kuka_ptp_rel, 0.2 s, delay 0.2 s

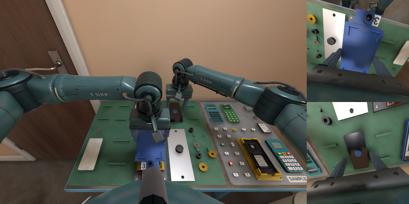R joints 76 18 -82 63 -103 87 -136, 569 -111 45, 0 1 -100, 0 100 1, 69. L joints 84 19 -89 111 -96 91 -89, 359 9 108, 0 0 -100, 0 100 0, 91. Torso joints 373. Base. Head 0 43. Camera 112 0 503, 73 0 -68, 0 -100 0

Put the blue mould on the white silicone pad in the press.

L: PTP_REL {A1 -0.07, A2 0.01, A3 -0.06, A4 0.01, A5 -0.09, A6 -0.05, A7 0.00}
L: GRIP(81.6)
